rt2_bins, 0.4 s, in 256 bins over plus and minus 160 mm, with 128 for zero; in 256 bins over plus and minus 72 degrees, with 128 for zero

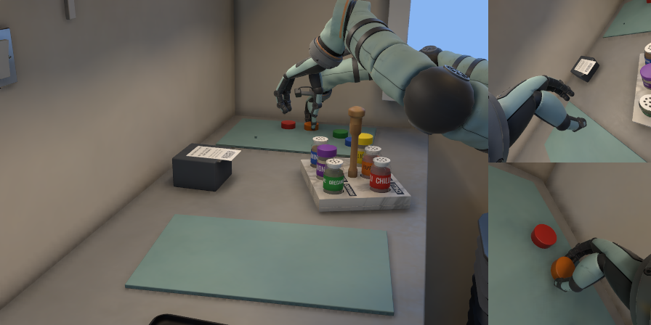R 670 -507 24, 0 0 -100, 37 -93 0, 39, tips 13 14 104, 20 66 105, 5 66 105. L 583 120 239, 1 0 -100, -97 26 -1, 47, tips 13 -10 104, 20 -69 105, 6 -69 106. Base. Camera 370 1195 530, 27 -90 -35, -96 -29 -1

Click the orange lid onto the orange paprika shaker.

0 126 135 139 128 128 128 179 128 129 128 128 127 128 128 127 128 128 128 128 128 128 128 107 128 128 128 128 128 128 128 128 128 128 128 128
